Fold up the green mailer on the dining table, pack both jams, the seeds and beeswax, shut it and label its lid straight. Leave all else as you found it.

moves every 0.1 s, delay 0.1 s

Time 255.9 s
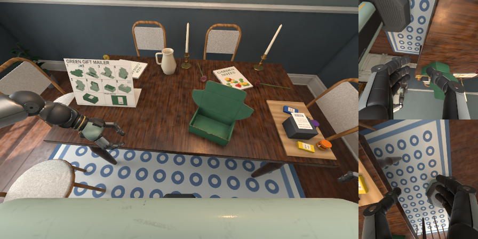C555 R665655269500600500471500404075t500453645i523546647m500546647r477546647e638553210 L430639322565576499501500600033t500527645i523476646m500475647r477475647e354555260 E500555

B518439543
B517439542
B516442540
B514449536
B512457530
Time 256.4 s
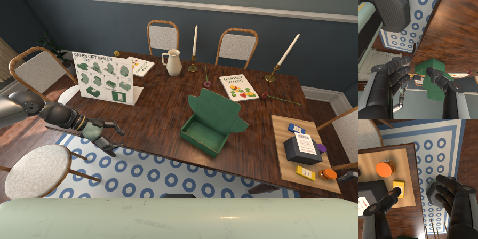C556 R665655269500600500472499404075t500453645i523546647m500546647r477546647e638553209 L429639322564576499501500600033t500527645i523476646m500475647r477475647e353555259 E500555

B510465524
B507475517
B503487509
hold
hold
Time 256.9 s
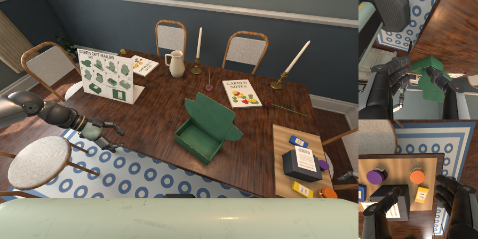C556 R664656269499600499472499404075t500453645i523546647m500546647r477546647e637552209 L429639321564577499501501600033t500527645i523476646m500475647r477475647e352555258 E500555

hold
hold
hold
hold
hold
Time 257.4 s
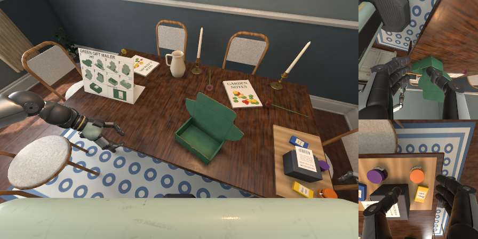C556 R665655269500600499471499404075t500453645i523546647m500546647r477546647e638553209 L430639322564576499501500600033t500527645i523476646m500475647r477475647e353555259 E500555

hold
hold
hold
R504517497
R509534495
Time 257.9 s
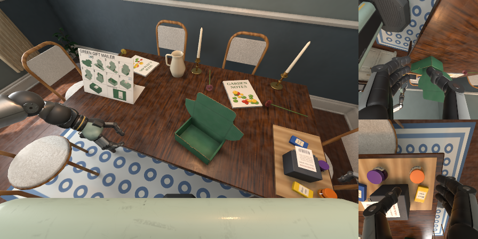C556 R665655269500600500471499404075t500453645i523546647m500546647r477546647e638553209 L430639322564576499501500600033t500527645i523476646m500475647r477475647e353555259 E500555

R507536496501499499500
R503532498
R500527499e502507510
R499521499500500500500
R499512499
